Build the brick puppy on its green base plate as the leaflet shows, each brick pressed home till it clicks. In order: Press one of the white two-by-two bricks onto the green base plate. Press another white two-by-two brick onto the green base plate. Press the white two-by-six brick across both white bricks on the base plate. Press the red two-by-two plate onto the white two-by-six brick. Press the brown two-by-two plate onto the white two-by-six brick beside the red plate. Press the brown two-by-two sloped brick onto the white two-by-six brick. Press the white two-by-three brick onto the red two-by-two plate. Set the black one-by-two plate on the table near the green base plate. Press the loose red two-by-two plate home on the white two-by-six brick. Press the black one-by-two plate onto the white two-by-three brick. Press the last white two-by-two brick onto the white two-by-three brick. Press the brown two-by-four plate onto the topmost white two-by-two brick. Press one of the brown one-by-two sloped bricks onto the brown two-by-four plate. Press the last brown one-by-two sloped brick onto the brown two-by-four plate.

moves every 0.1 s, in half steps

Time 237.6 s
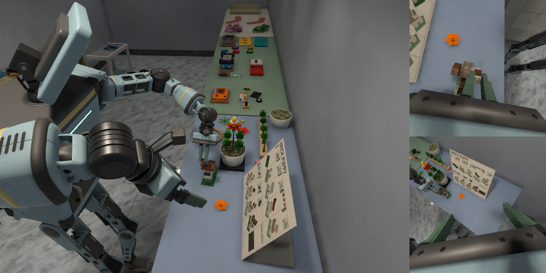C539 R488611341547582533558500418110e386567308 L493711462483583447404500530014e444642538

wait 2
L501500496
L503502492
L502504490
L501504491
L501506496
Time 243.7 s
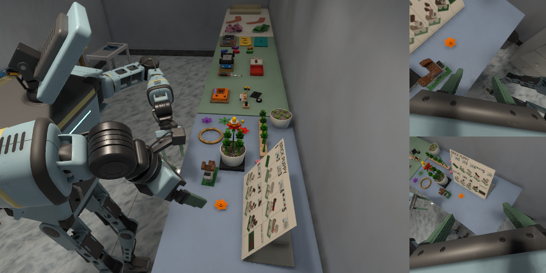C539 R488611341547582533558500418110e386567308 L462691449516583446404500472065e431632552

L493500495500494500500
hold
hold
hold
hold
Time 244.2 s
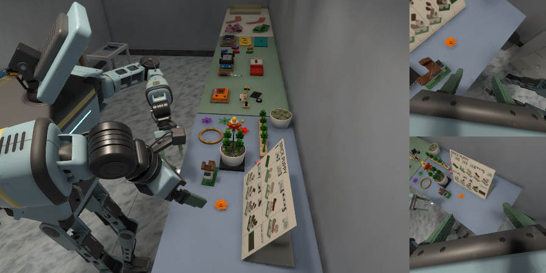C539 R488611341547582533558500418110e386567308 L462691449517583446405500470065e431632552

hold
hold
hold
hold
hold
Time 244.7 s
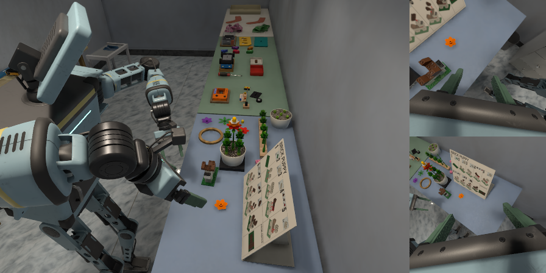C539 R488611341547582533558500418110e386567308 L462691449517583446405500470065e431632552

done
